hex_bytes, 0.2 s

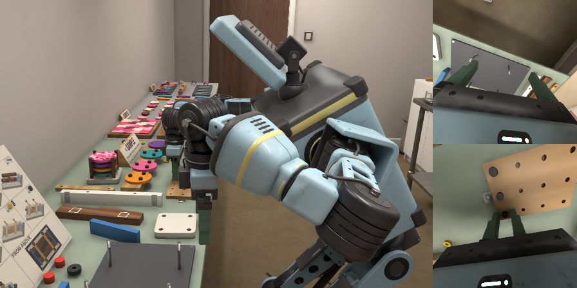R -134 575 1361, 1 100 1, -5 1 -100, 25. L -21 402 719, 0 100 0, 9 0 -100, 110. Base. Camera 604, 0 32 95, 100 -2 0

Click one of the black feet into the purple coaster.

8017F8829800800800C6A800800800800800800000800800800
